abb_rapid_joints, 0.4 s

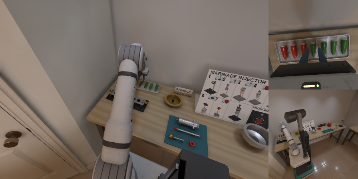R joints 77 49 73 -3 46 14, 210 -687 69, 1 -20 -98, -100 -2 0, 31. Torso joints 516. Base. Head -67 43. Camera -45 73 693, 28 -67 -68, -92 -39 0
MoveAbsJ [76.9,49.5,73.5,-3.2,45.7,13.9], vmax, fine, tool0;
g_MoveTo 30.7;
Set_torso [516.3];
Set_base [0.0,0.0,0.0];
Set_head [-67.3,43.0];

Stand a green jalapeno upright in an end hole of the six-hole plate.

MoveAbsJ [77.2,50.6,72.8,-3.2,45.5,14.4], vmax, fine, tool0;
g_MoveTo 31.3;
Set_base [0.1,0.0,0.0];
